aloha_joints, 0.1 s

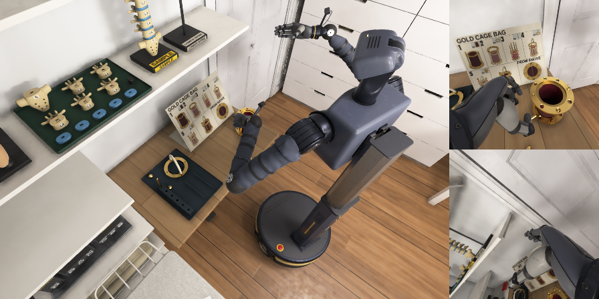R joints 48 43 -25 102 -89 43 -111, 601 -123 1372, 1 100 -4, 100 -1 -9, 96, tips 15 -12 123, 21 106 124, 4 106 125, -13 107 122, -28 104 102. L joints 12 45 -38 125 12 -67 90, 479 168 1001, 19 -44 -88, -91 -42 1, 29, tips 16 -16 108, 16 -76 108, 6 -43 74, -10 -40 66, -21 -39 60. Torso joints 859. Base. Camera -243 752 2058, 48 -30 -82, -53 -85 0
[0.212, 0.792, -0.672, 2.177, 0.205, -1.176, 1.564, 0.30, 0.016, -0.016, 0.108, 0.016, -0.076, 0.108, 0.006, -0.043, 0.074, -0.010, -0.040, 0.066, -0.021, -0.039, 0.060, 0.830, 0.748, -0.437, 1.783, -1.546, 0.759, -1.940, 1.00, 0.015, -0.012, 0.123, 0.021, 0.106, 0.124, 0.004, 0.106, 0.125, -0.013, 0.107, 0.122, -0.028, 0.104, 0.102, 0.859, 0.000, 0.000, 0.000]

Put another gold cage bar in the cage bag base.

[0.200, 0.775, -0.705, 2.138, 0.148, -1.233, 1.548, 0.15, 0.017, -0.025, 0.106, 0.017, -0.065, 0.108, 0.006, -0.043, 0.074, -0.010, -0.040, 0.066, -0.021, -0.039, 0.060, 0.830, 0.748, -0.436, 1.782, -1.546, 0.759, -1.941, 1.00, 0.015, -0.012, 0.123, 0.021, 0.106, 0.124, 0.004, 0.106, 0.125, -0.013, 0.107, 0.122, -0.028, 0.104, 0.102, 0.859, 0.000, 0.000, 0.000]
